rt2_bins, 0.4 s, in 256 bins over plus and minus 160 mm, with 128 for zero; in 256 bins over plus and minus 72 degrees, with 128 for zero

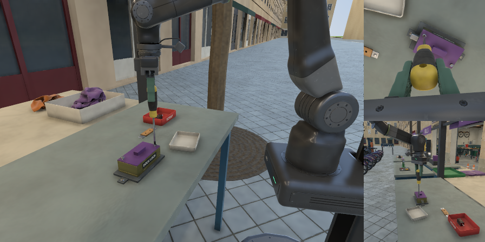R 565 33 227, 1 0 -100, -26 97 0, 31. Base. Camera 364 643 404, 16 -91 -38, -99 -17 0

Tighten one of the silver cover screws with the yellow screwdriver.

0 127 127 128 128 128 42 255 128 128 128
